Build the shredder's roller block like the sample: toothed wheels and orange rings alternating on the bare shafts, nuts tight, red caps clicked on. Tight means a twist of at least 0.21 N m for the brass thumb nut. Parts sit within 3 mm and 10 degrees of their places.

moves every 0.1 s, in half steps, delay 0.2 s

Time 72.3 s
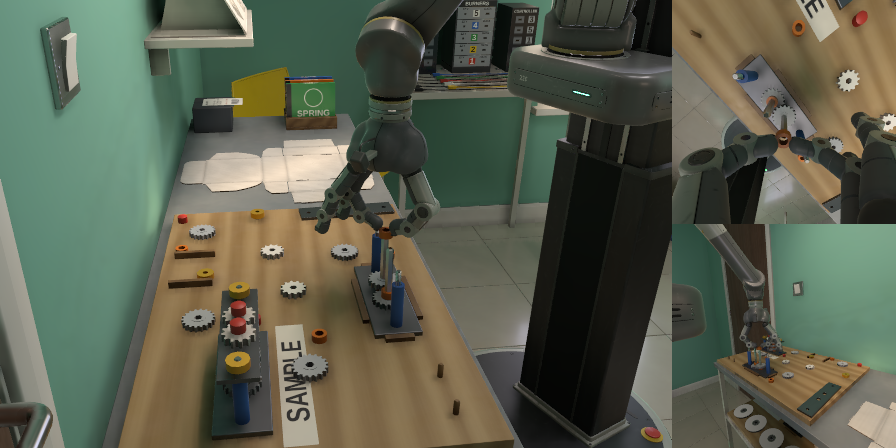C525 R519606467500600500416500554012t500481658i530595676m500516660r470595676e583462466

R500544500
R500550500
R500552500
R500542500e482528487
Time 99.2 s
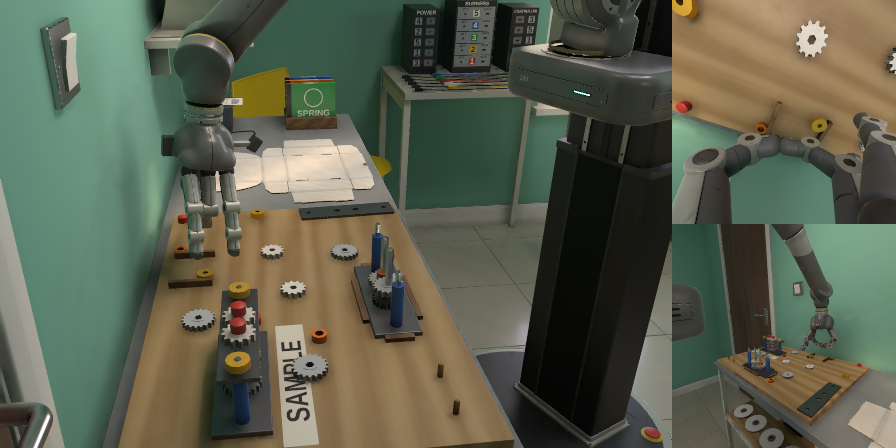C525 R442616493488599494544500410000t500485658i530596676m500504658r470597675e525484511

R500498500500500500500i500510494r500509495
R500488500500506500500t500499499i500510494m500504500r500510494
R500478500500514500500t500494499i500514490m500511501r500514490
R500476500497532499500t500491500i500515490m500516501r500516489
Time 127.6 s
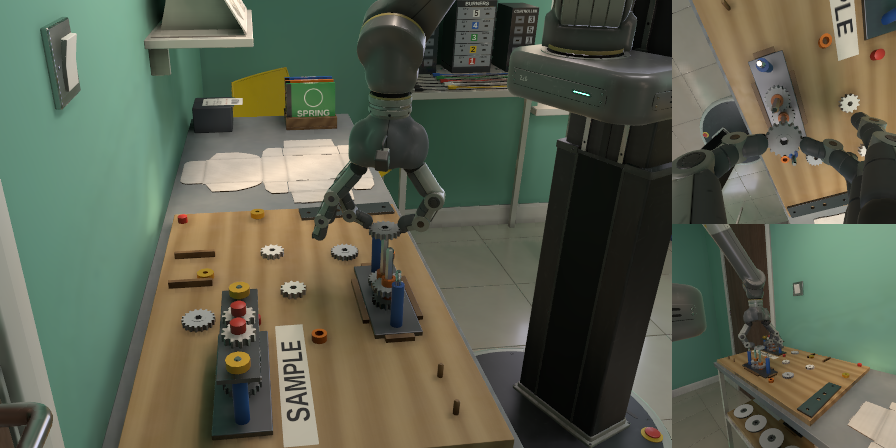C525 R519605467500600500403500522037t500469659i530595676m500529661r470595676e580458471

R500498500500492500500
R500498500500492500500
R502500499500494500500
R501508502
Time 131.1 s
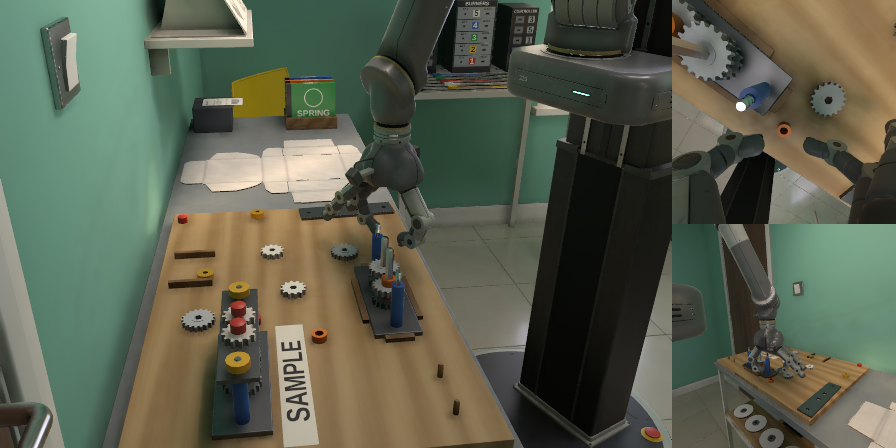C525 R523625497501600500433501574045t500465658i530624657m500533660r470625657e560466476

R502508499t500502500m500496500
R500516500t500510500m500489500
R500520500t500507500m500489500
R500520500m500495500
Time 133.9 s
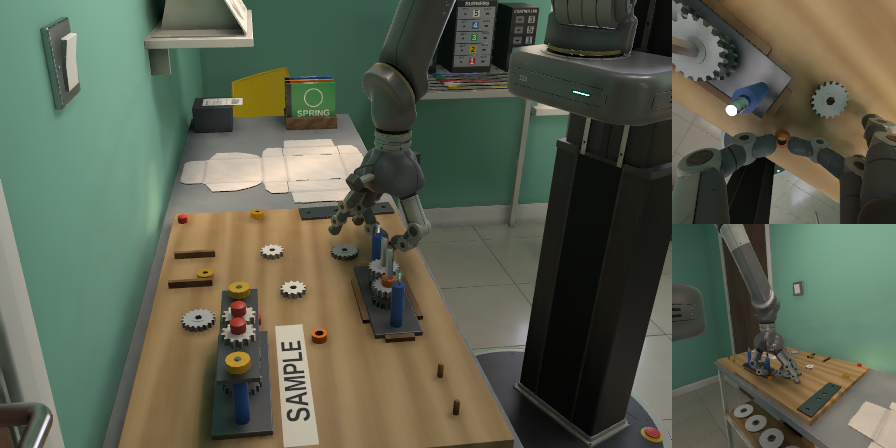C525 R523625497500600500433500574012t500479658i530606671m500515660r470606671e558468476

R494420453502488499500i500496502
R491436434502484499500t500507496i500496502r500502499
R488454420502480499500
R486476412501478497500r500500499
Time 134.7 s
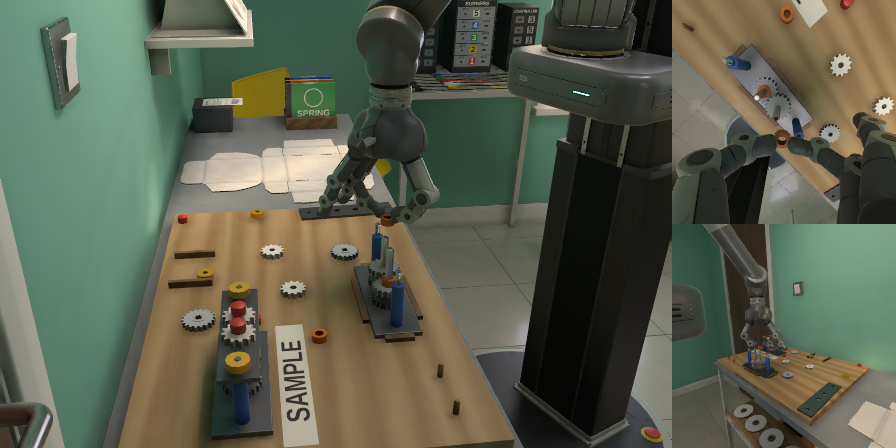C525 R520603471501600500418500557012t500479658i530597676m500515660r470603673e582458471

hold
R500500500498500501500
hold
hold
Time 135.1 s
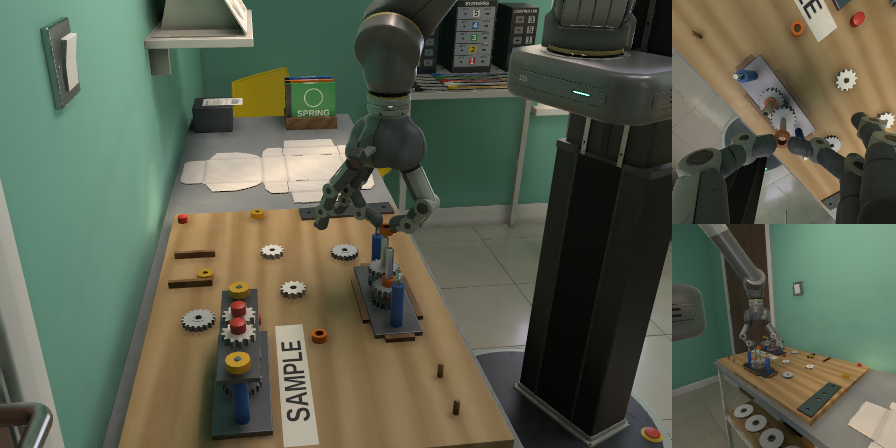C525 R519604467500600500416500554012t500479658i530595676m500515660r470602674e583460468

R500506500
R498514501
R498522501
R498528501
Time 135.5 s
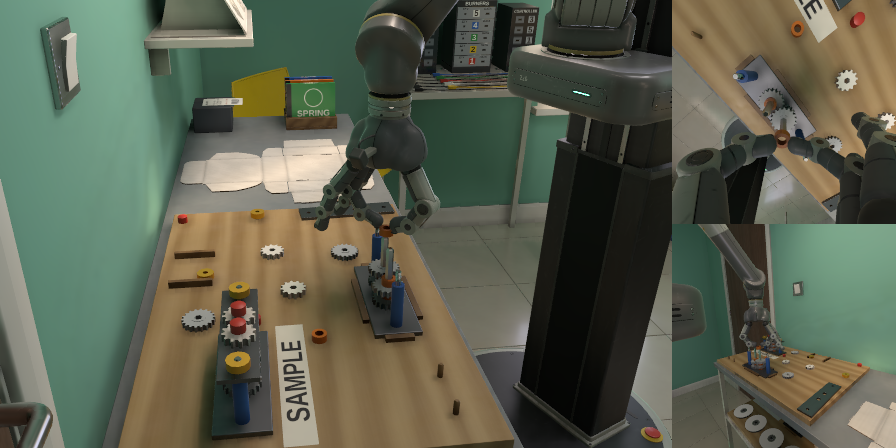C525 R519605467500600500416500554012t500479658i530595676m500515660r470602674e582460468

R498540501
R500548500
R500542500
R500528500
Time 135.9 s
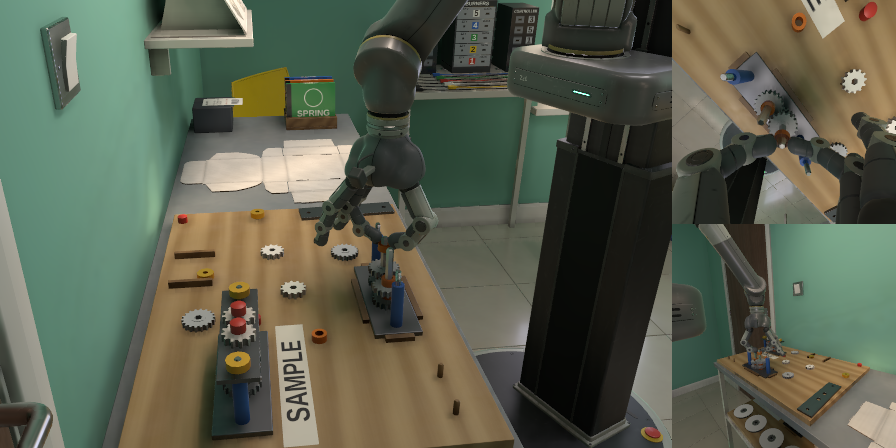C525 R519613467500600500416500554012t500479658i530595676m500515660r470602674e578464466

R500512500
R500502500
hold
hold
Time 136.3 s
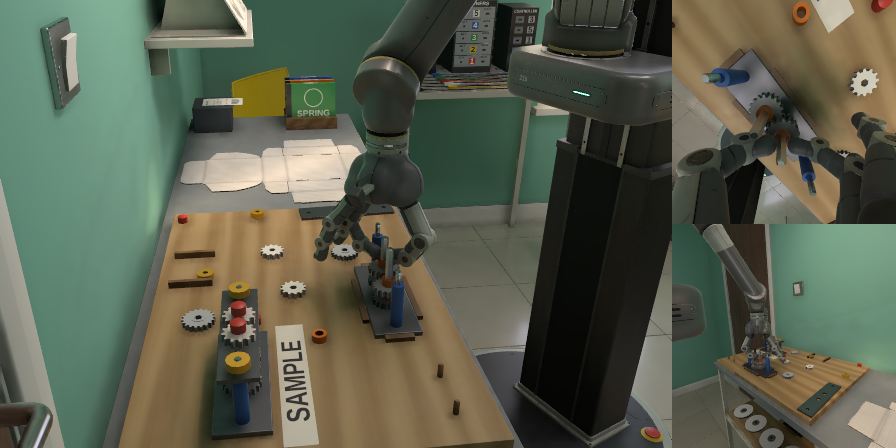C525 R519618467500600500416500554012t500479658i530595676m500515660r470602674e575468464

R500498500t500505497i500499501m500493497r500505497
Rt500502499i500499500m500497499r500502499
R500498500t500499500i500500499m500501500r500501500
R500496500t500497500i500501500m500502500r500499500
R500484500t500496500i500501500m500504500
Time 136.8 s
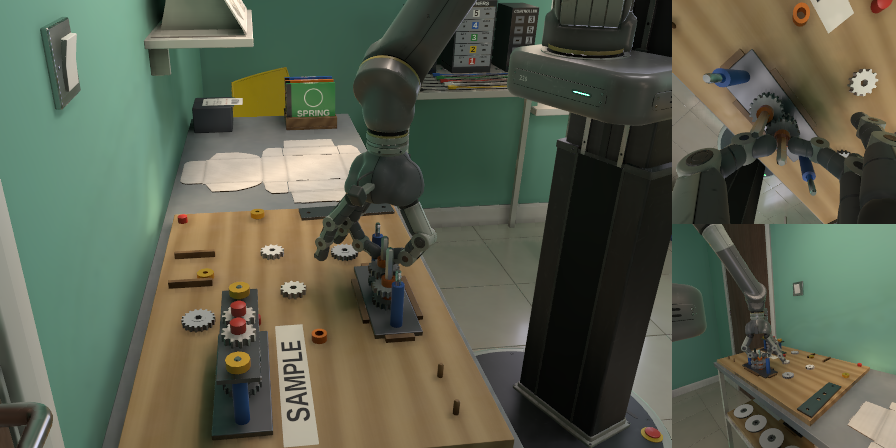C525 R519618467500600500416500554012t500479658i530594676m500515660r470603674e575468464

R498468501t500492500i500510496m500510500r500508495
R497442499500498500500t500485500i500519489m500517500r500515490
R491422496500492500500t500487502i500520488m500516501r500515490
R469420490500476500500t500491501i500516489r500511491
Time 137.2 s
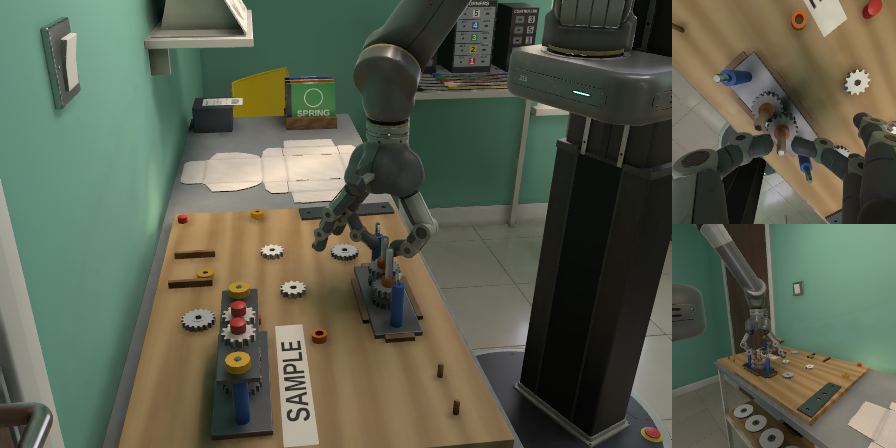C525 R518613467500600500416500554024t500473658i530600674m500521660r470606672e577465466

R443432484502460499500i500512491r500510492
R425456480502448499500t500499499m500502500r500505496
R418476477502442499500i500505496e453516506
R417490475500440500500r500504496e444528501
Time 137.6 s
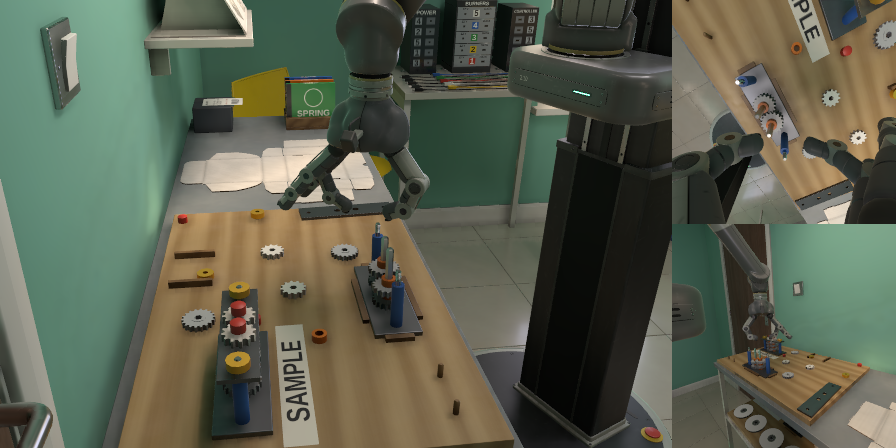C525 R510597464500600500406500534048t500463659i530621660m500534661r470619662e580458471

R418502472500440500500i500501499
R417510475500440500500
R417516475498442501500
R417524475498442501500
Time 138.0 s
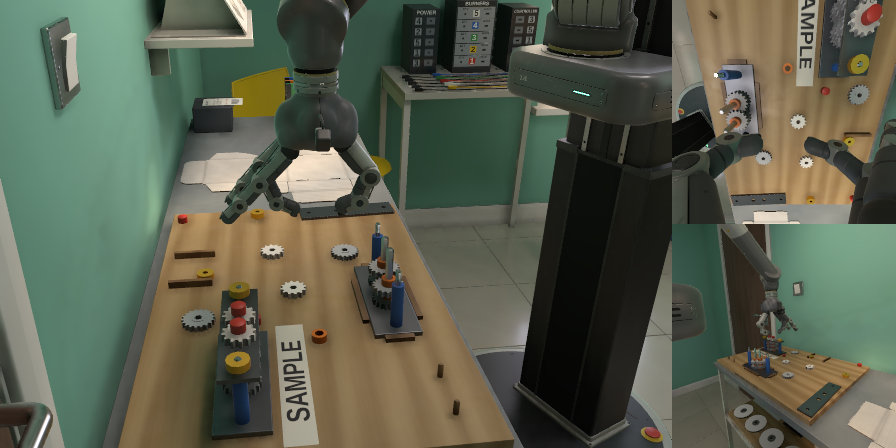C525 R491595458500600501401501488049t500463658i530624658m500535661r470623658e568463473

R417530475498440501500
R417536475498440501500
R417542475498442501500
R420552476498442501500
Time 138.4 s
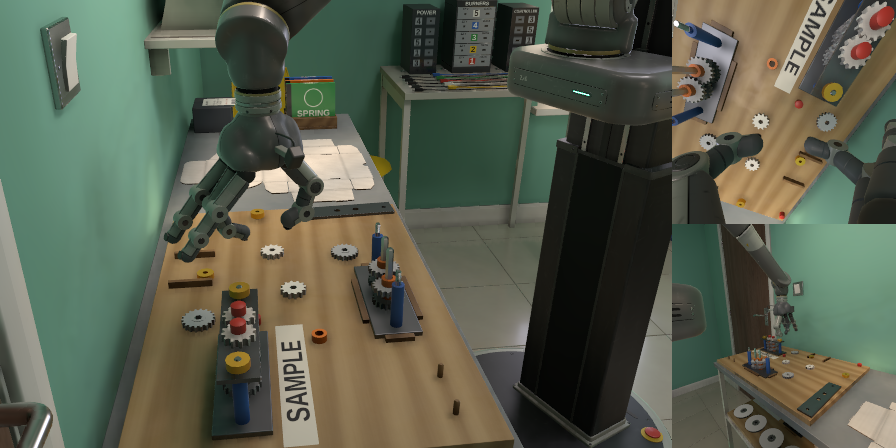C525 R473601453501600501417501444049t500463658i530624657m500535661r470624657e553474475

R425560475498444501500
R434570479497454502500
R447574483497464504500
R469564490499476503500
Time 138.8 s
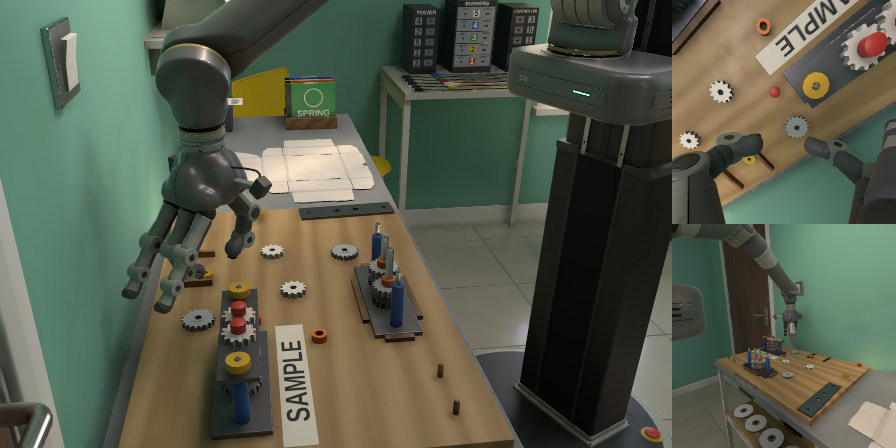C525 R456613448501600501448502414049t500463658i530624657m500535661r470624657e537493478

R487548493
R498524497498498501500
hold
hold
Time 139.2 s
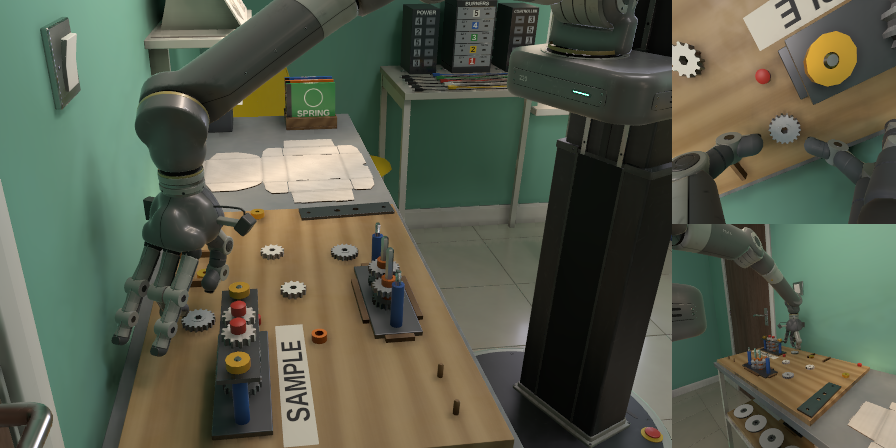C525 R450625446501600501461501408049t500463658i530624657m500535661r470624657e530510480

hold
R499514498
R499528498
R501532497
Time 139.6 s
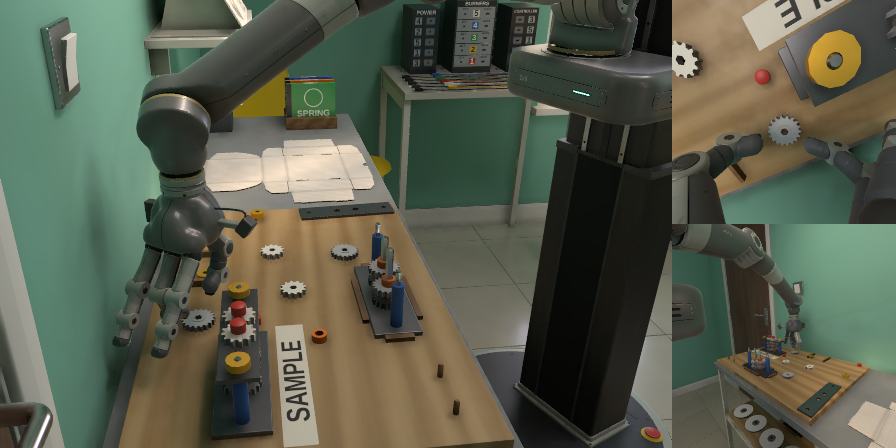C525 R450626446500600500461501408049t500463658i530624657m500535661r470624657e530511480

R501526497
R500514500
hold
hold
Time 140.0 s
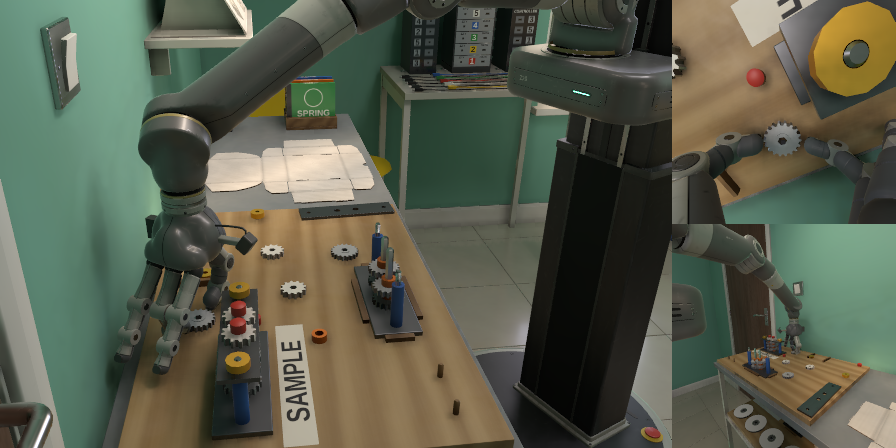C525 R450632445501600501461501408049t500463658i530624657m500535661r470624657e529516480

hold
Rt500505499m500495499
hold
hold
Rt500504500m500495500
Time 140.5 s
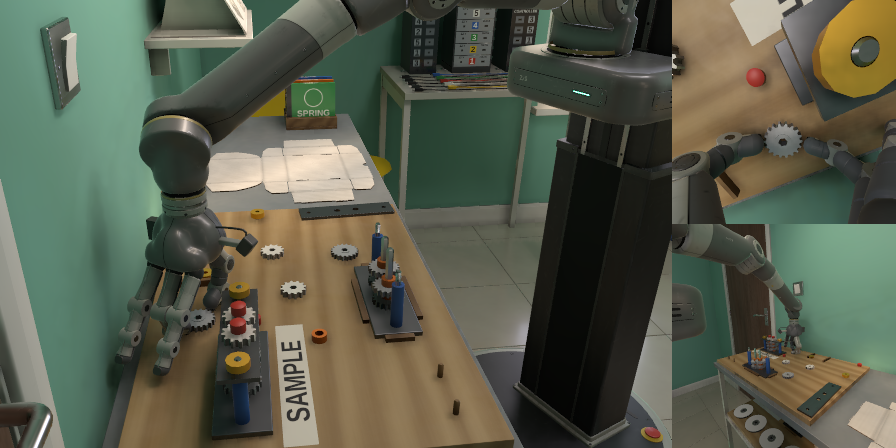C525 R450632445500600500461501408045t500465658i530624657m500533661r470624657e529516480

Rt500506500m500495500
Rt500501500m500499500
Rt500504499i500498502m500495498r500498502
Rt500506497i500493506m500489495r500494505
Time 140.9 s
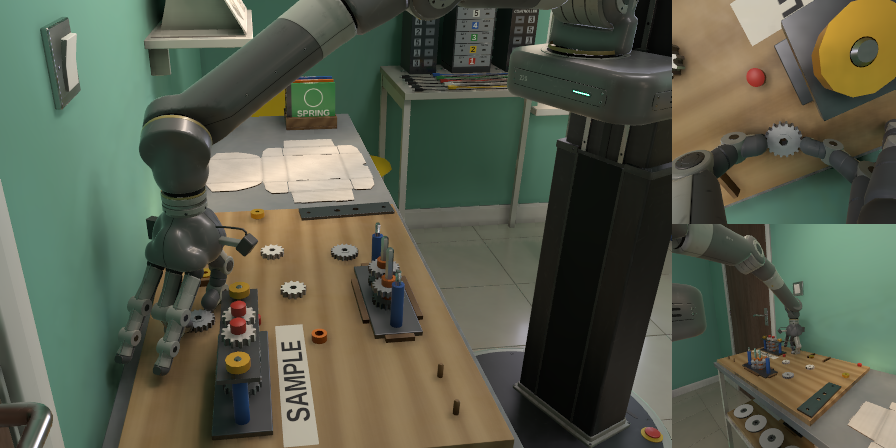C525 R450632445500600500461500408038t500468658i530624657m500530661r470624657e529516480

Rt500509496m500486494r500493506
Ri500492506r500492506
Rt500510496i500492506m500486494r500492506
R500498500i500492506r500492506
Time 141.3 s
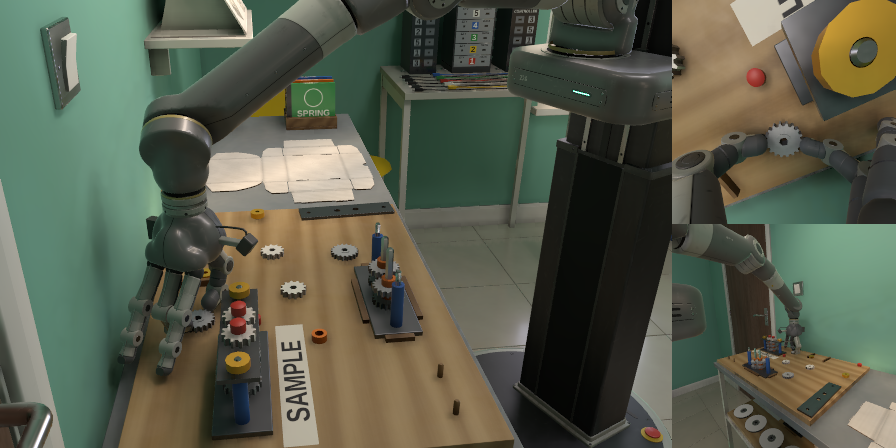C525 R450632445500600500461500408038t500468658i530618662m500529660r470619662e529516480

R500486500i500492505r500492505
R500468500i500492505r500492505
R504442500i500492505r500492505e512454493
R510416501i500492505r500492505e523428492
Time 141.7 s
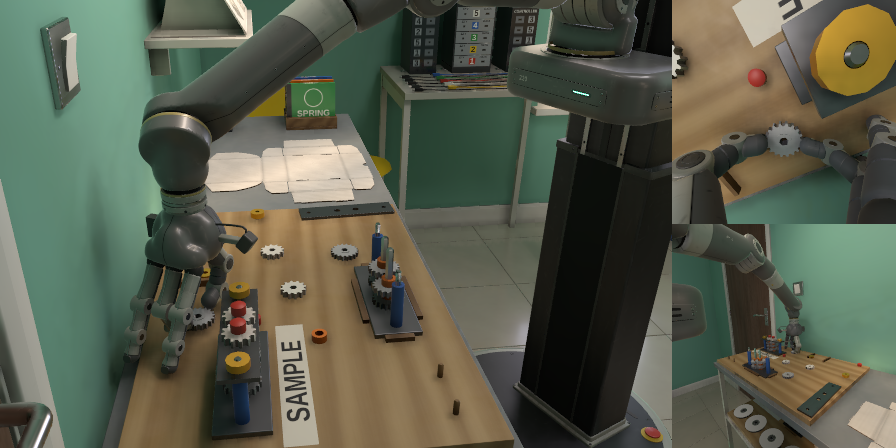C525 R450630445501600500461501408037t500468659i530608669m500529660r470609669e530515480

R525406504500502500500r500492504
R546408509500506500500
R566422512500508500500i500499500r500495502
R585438513502508499500
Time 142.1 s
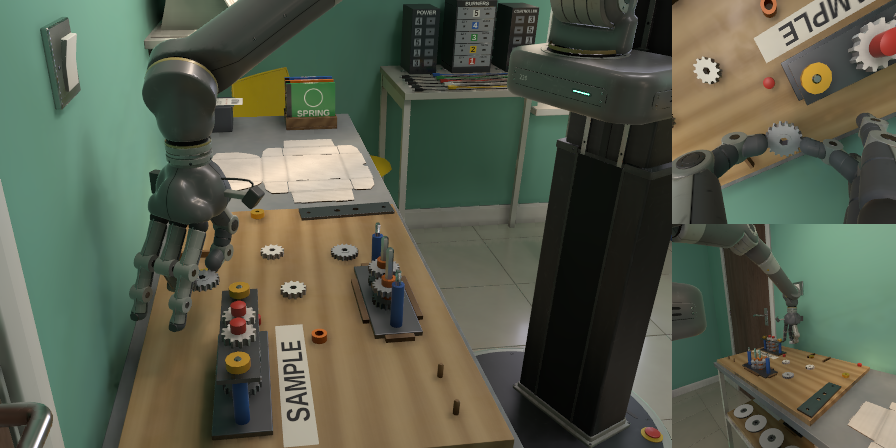C525 R454612446500600500460500408037t500468659i530600674m500529660r470599674e534500479

R597458515502510499500
R604476518502510499500i500497501r500498501
R606492519501510497500
R606502519501510497500e560448497
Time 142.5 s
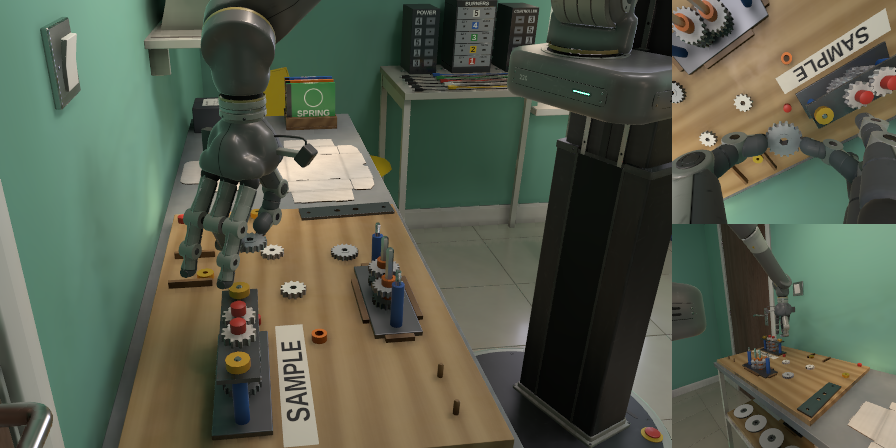C525 R473600449499600499454499411037t500468659i530599674m500529660r470596676e547476478

R605508517502510499500i500497501m500486495
R607512516502510499500
R603514516501510497500
R599516518501510497500
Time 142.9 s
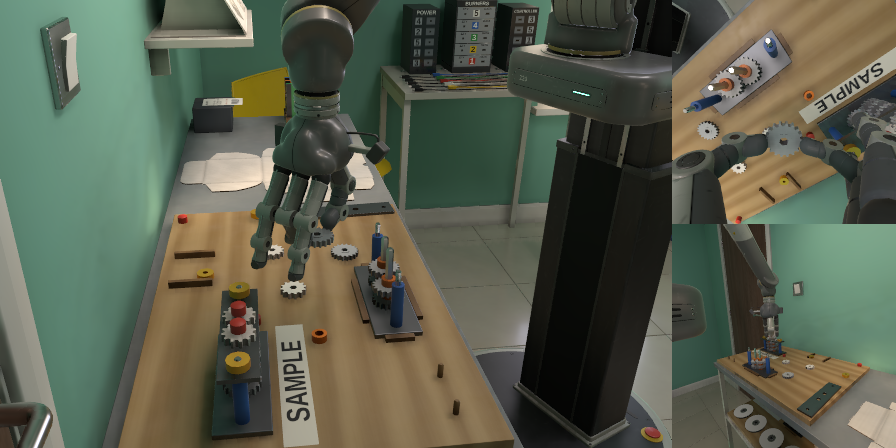C525 R497601453499600500447499415037t500468659i530595676m500529660r470595676e561463478

R586516514502510499500
R565510510502506499500
R538506506501504497500
R514502504
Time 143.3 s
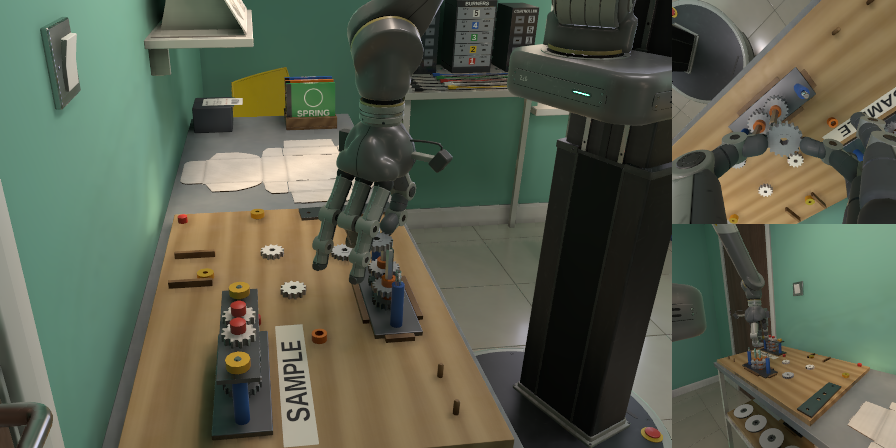C525 R517605456499600500441499419037t500469659i530594676m500529661r470595676e570456479

hold
hold
R501498502
R501500502
R501506502500502500500
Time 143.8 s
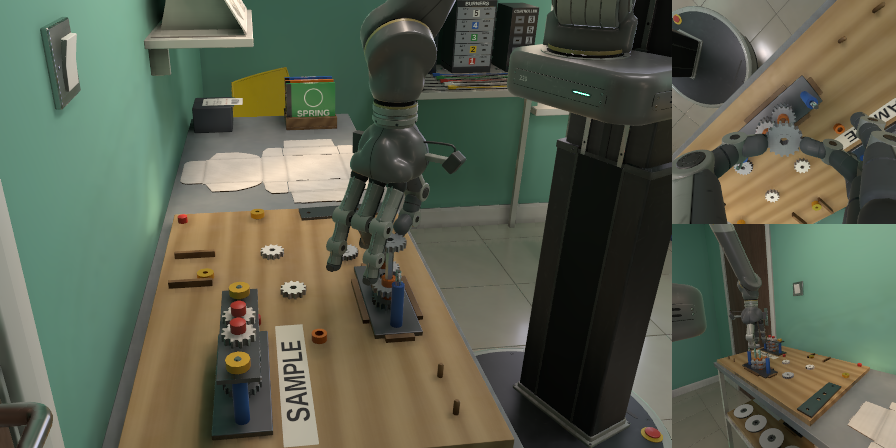C525 R520605457500600500440500420037t500469659i530594676m500529661r470595676e572455479

R502514499
R500522500
R500528500
R500540500
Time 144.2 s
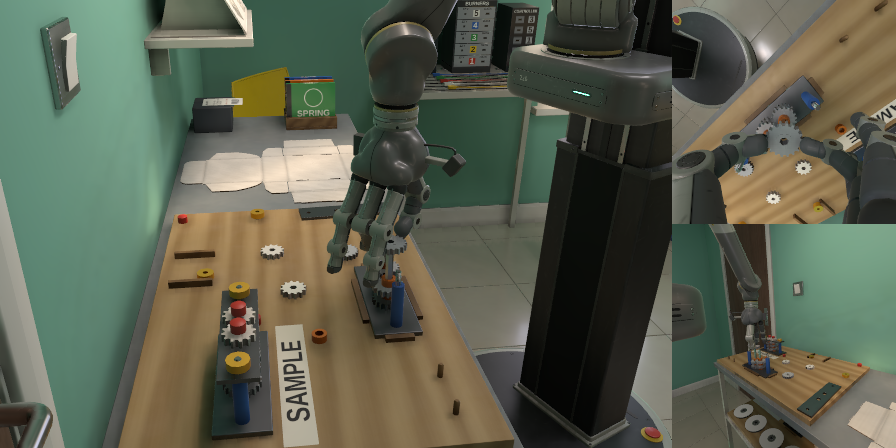C525 R520607457500600500439500421037t500469659i530594676m500529661r470595676e571456479

R500546500
R500540500
R500526500
R500510500
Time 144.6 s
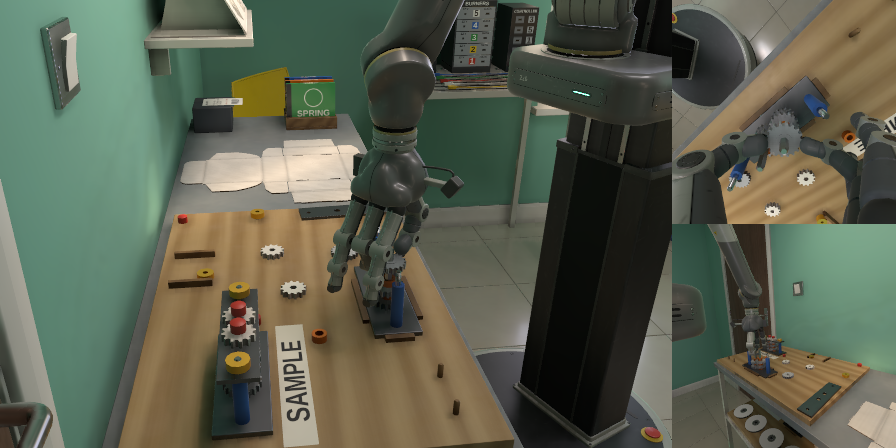C525 R520615457501600500439501421037t500469659i530594676m500529661r470595676e567461476

hold
hold
Rt500507496m500489496
R500498500t500503499m500496499
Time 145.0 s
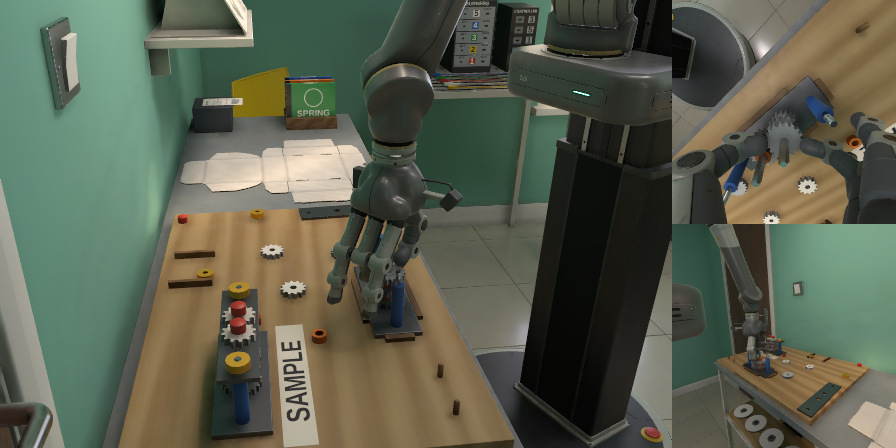C525 R520619457500600500439500421037t500469659i530594676m500529661r470595676e565463475

Rt500499500m500501500
R500496500t500497500m500502500
R500482500t500496500m500504500
R499466498500498500500t500496500i500506497m500504500r500505497
R491446491500492500500i500518491r500516491e530474509
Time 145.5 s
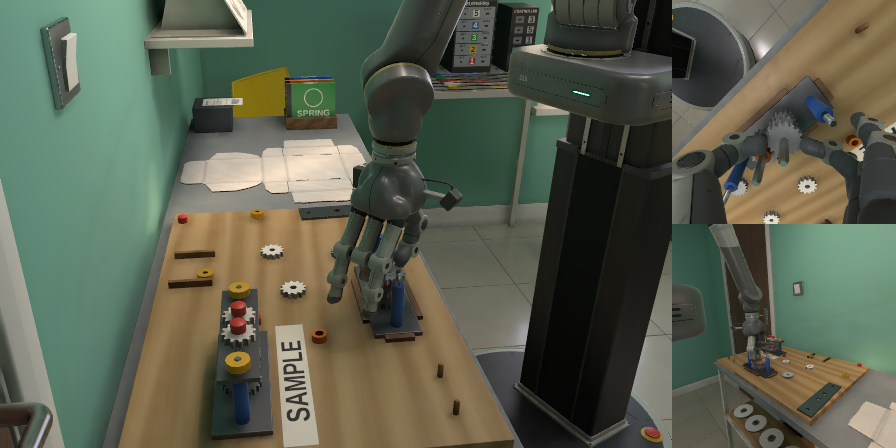C525 R520618457500600500439500421038t500468659i530594676m500530661r470595676e565463475

R479438482500484500500i500520489m500501499r500520488
R457460464500472500500i500518488r500519488
R439494452502462499500t500500499i500512491r500515489
R430528443502456499500i500510492r500510492
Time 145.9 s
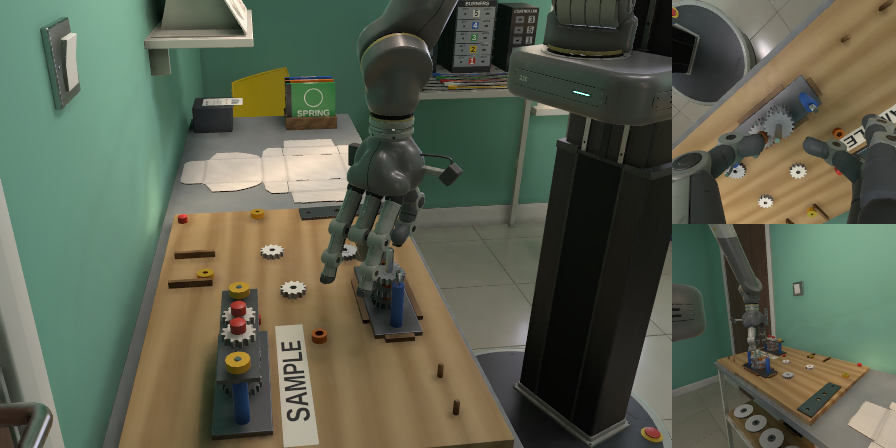C525 R518607455500600500444500417045t500464658i530610669m500533661r470608669e570457478

R431552442500454500500r500506495
R440564449498458501500i500503497
R446568457498464501500r500502499
R461560467498474501500
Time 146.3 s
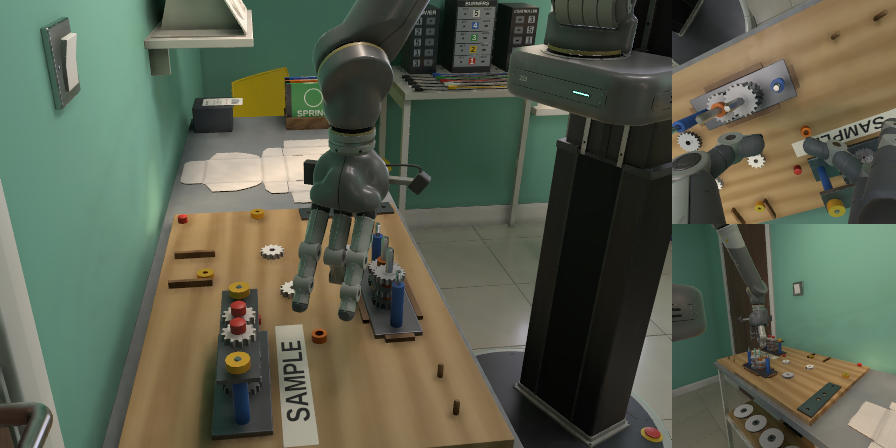C525 R504612443501600501474501403045t500465658i530623659m500533660r470623658e560468474

R475544480496484502500i500501499
R490522490
R497506499
hold
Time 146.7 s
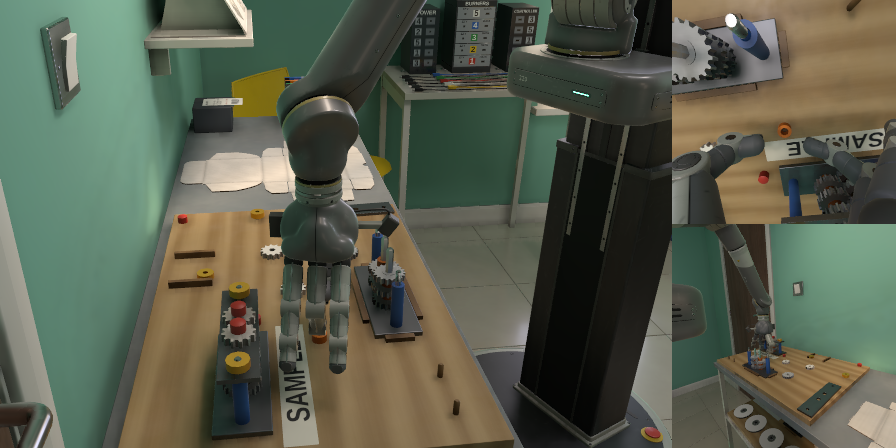C525 R495624436501600501495501400045t500465658i530624657m500533660r470625657e551482470

hold
R500508500t500502500m500496500
R500516500t500510500m500489500
R500520500t500507500
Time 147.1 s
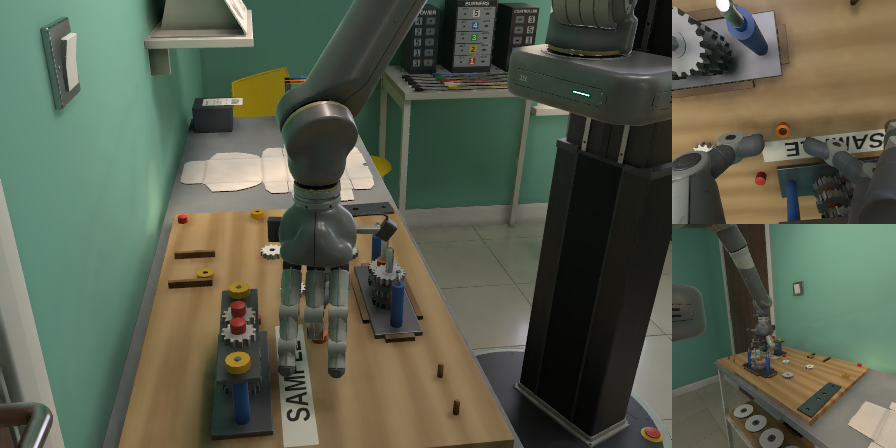C525 R495625436500600500495500400045t500465658i530624657m500533660r470625657e550482471

R500520500m500495500
R501520502t500503500m500497500
R501518502
R500510500t500503500
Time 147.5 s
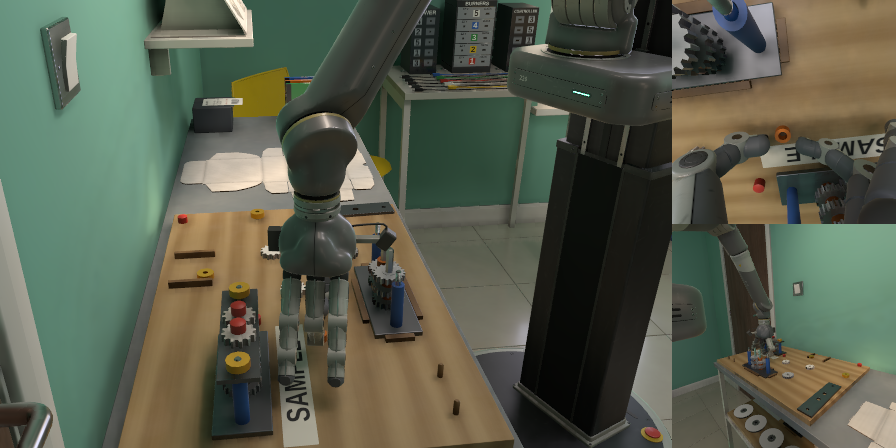C525 R494629436500600500495500400029t500471658i530624657m500524660r470625657e549485470

Rt500499500
R500500500t500502499i500498502m500495498r500499501
Rt500502500i500501500m500499500r500500499
Rt500502499i500499501m500497499r500499501
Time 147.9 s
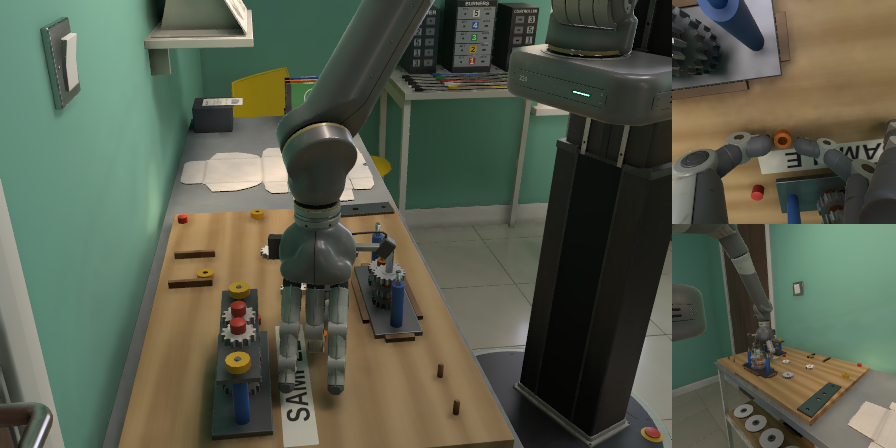C525 R494632436500600500495500400026t500473658i530624657m500522660r470625657e548487470

Rt500505500i500501499m500496501r500501499
hold
Rt500504501m500496501
Rt500504500m500495500
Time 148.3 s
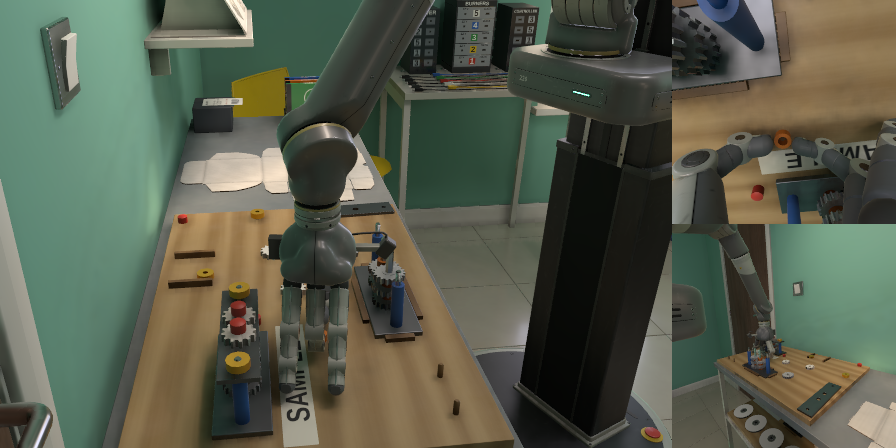C525 R494632436500600500495500400020t500475658i530622659m500519659r470622659e548487470

Rt500504500m500495500
Rt500500499m500499499
Rt500502498i500501499m500496497r500501499
Rt500504497i500497502m500492495r500497503
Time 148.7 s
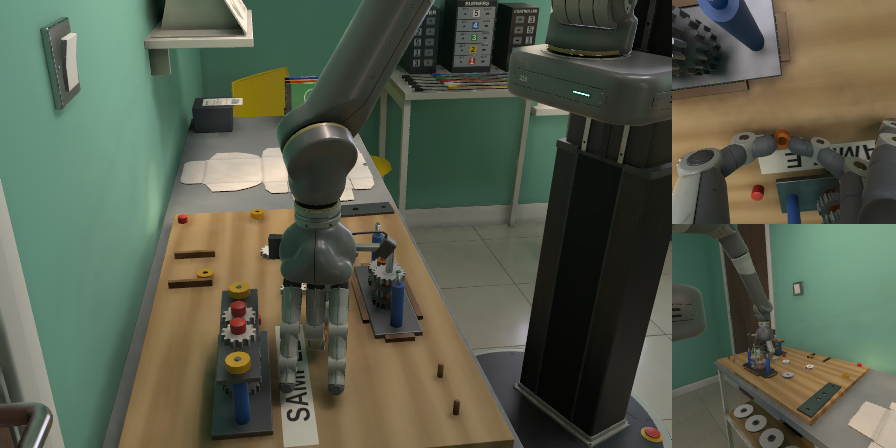C525 R494632436500600500495500400013t500479659i530622659m500515661r470623659e548487470

Rt500506497i500493506m500491495r500492506
Ri500492506r500490507
R500498500i500494504m500490495r500492506
R500492500i500495504r500492505
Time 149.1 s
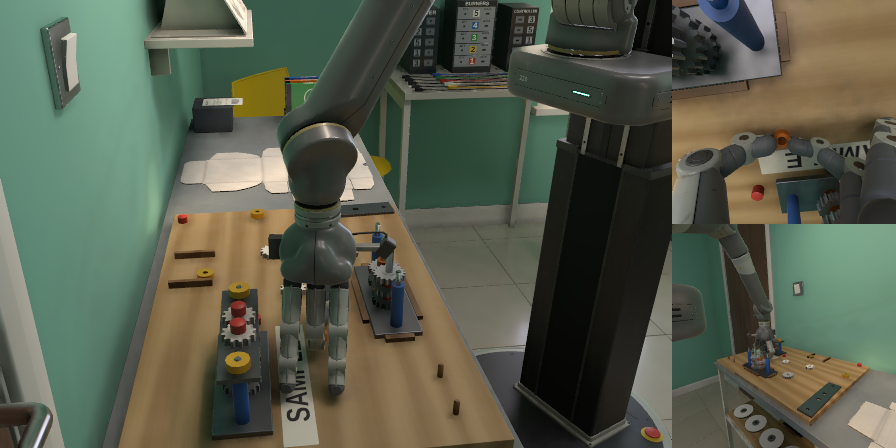C525 R494632436500600500495500400013t500479658i530617664m500515660r470619662e548487470

R500480500t500507496i500493505r500492505
R502468503i500493505r500492505
R513448511500508500500i500497502r500492505e527458503
R524432519502520499500i500501499r500492504e540442505
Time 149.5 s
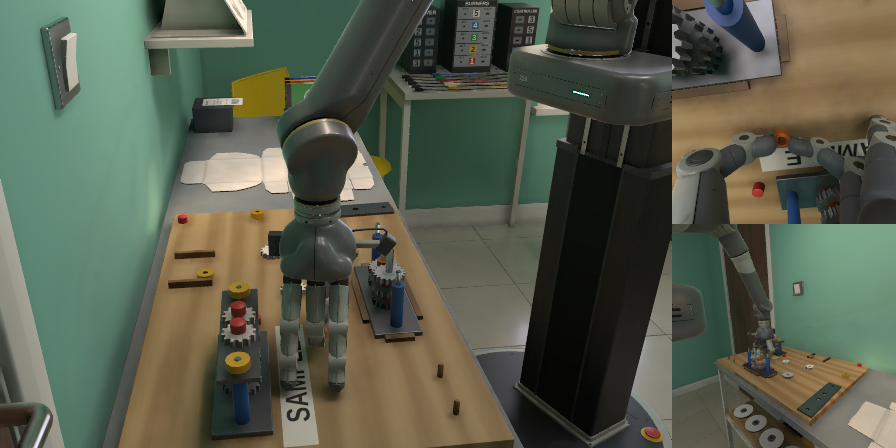C525 R494630436500600500495500400012t500479658i530610669m500515660r470608669e549485470

R540430531502530499500
R548438542500538500500
R555446550500544500500r500496502
R560452551502548499500
